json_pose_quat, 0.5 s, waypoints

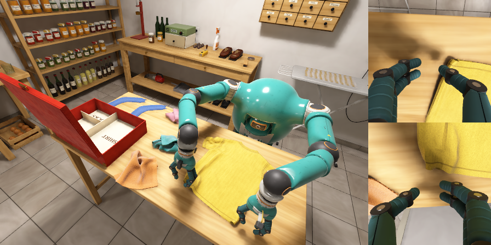R 705 -199 70, 13 1 -99, 1 100 1, 34, tips 0 -26 145, 12 25 146, -12 25 146. L 717 99 47, 14 -1 -99, -1 -100 0, 30, tips 0 25 145, 12 -22 146, -12 -24 147. Base. Camera 1073 -7 714, -68 -37 -63, -51 86 5
{"right": {"position": [0.705, -0.199, 0.070], "rotation": [0.066, 0.007, 0.998, 0.005], "gripper": 0.034, "thumb": [0.000, -0.026, 0.145], "index": [0.012, 0.025, 0.146], "middle": [-0.012, 0.025, 0.146]}, "left": {"position": [0.717, 0.099, 0.047], "rotation": [0.002, 0.998, -0.002, 0.069], "gripper": 0.030, "thumb": [0.000, 0.025, 0.145], "index": [0.012, -0.022, 0.146], "middle": [-0.012, -0.024, 0.147]}, "base": [0.000, 0.000, 0.000]}

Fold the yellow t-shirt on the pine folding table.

{"right": {"position": [0.700, -0.198, 0.075], "rotation": [0.069, 0.007, 0.998, 0.006]}, "left": {"position": [0.713, 0.099, 0.052], "index": [0.012, -0.023, 0.147], "middle": [-0.012, -0.023, 0.147]}, "base": [-0.003, 0.000, 0.000]}
